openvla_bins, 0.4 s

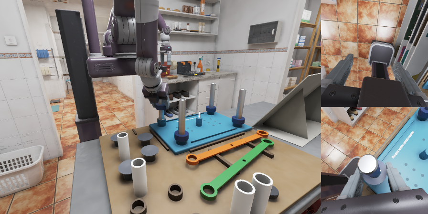R 2 -12 670, 21 53 82, 95 8 -29, 51. L 39 -335 1148, 2 95 32, 43 28 -86, 94. Base. Camera 1192, -2 -95 -32

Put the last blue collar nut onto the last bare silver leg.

129 164 140 128 128 128 111 128 128 128 128 128 128 255 128 128 128
